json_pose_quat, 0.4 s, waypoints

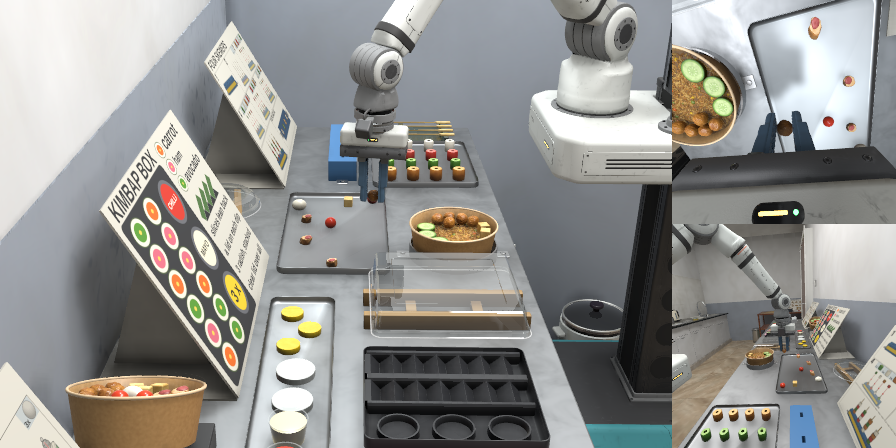R 522 376 97, 1 0 -100, 99 -14 1, 20. Base. Camera 558 1808 664, 2 -92 -40, -100 -2 0
{"arm": {"position": [0.522, 0.376, 0.097], "rotation": [0.004, 0.755, 0.656, 0.005], "gripper": 0.020}, "base": [0.000, 0.000, 0.000]}

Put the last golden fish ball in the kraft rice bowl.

{"arm": {"position": [0.406, 0.400, 0.096], "rotation": [0.002, 0.690, 0.724, 0.005], "gripper": 0.017}}
